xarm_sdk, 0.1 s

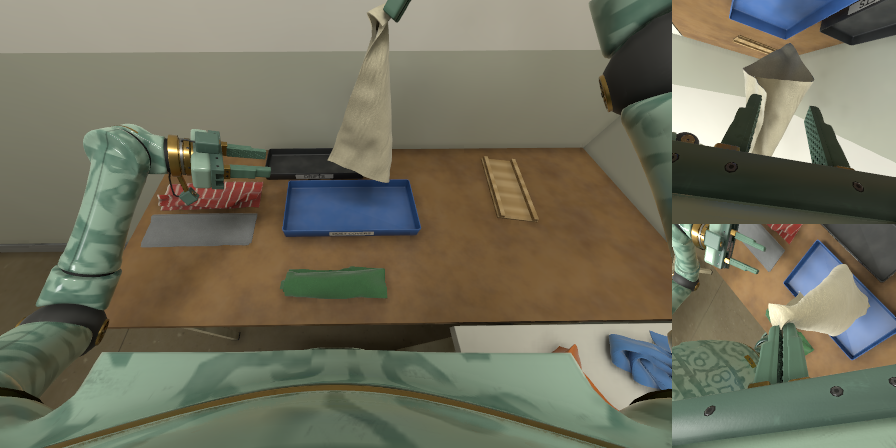R 539 -78 447, -13 52 -85, 78 -47 -41, 2. L 489 152 224, 31 -87 -38, 94 33 0, 45. Base. Head 0 58. Camera 141 0 546, 53 0 -85, 0 -100 0
right.set_servo_cartesian([539.2, -78.3, 447.4, -154.2, -20.0, 49.8])
right.set_gripper_position(16)
left.set_servo_cartesian([488.7, 152.0, 223.9, 179.8, 67.5, 109.3])
left.set_gripper_position(347)
base.move(0.0, 0.0, 0.0)
head.move(0.1, 58.0)

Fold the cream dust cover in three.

right.set_servo_cartesian([538.3, -77.5, 445.7, -160.1, -21.0, 56.9])
right.set_gripper_position(11)
left.set_servo_cartesian([489.3, 152.7, 222.3, 179.9, 67.5, 108.4])
base.move(0.0, -0.1, 0.0)
head.move(0.2, 58.0)
